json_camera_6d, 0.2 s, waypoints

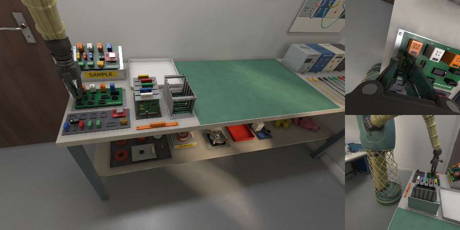R -454 -110 784, -9 70 71, 97 -10 23, 11. Base. Camera 580, 9 -70 -71
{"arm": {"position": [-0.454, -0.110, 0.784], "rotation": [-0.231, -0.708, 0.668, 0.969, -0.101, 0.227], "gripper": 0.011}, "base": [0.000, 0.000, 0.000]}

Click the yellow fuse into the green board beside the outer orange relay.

{"arm": {"position": [-0.454, -0.112, 0.782], "rotation": [-0.232, -0.705, 0.670, 0.968, -0.102, 0.227], "gripper": 0.000}, "base": [0.000, 0.000, 0.000]}
